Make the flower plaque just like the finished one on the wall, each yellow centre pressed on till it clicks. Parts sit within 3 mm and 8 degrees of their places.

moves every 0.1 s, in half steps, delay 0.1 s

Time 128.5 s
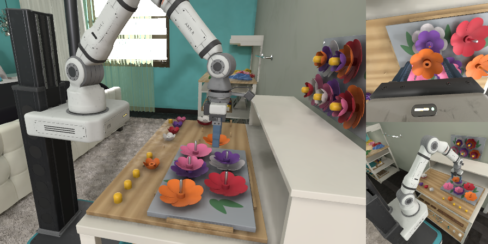C519 R529572411500600500479500402080e450449445

R454536416
R454538423
R450544448509502511500
R447550480
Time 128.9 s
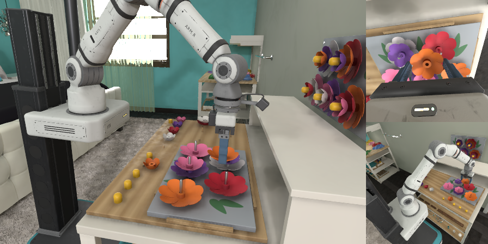C519 R531573387500600501478501402080e451456433

R445548508510500513500
hold
hold
R442540540
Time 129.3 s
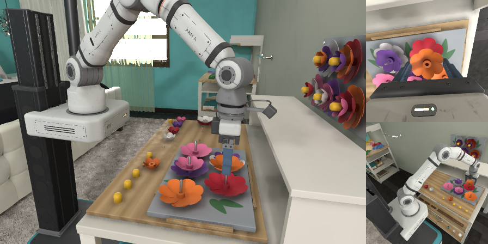C519 R531574379500600500478500403080e452460428

hold
R442546540
R442550540
R442554540
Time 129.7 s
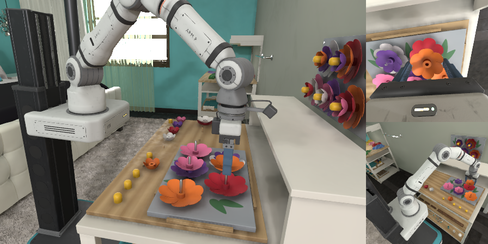C519 R532574379500600500478500403080e453461428

R440556539
R438562540
R438568540
R438572540
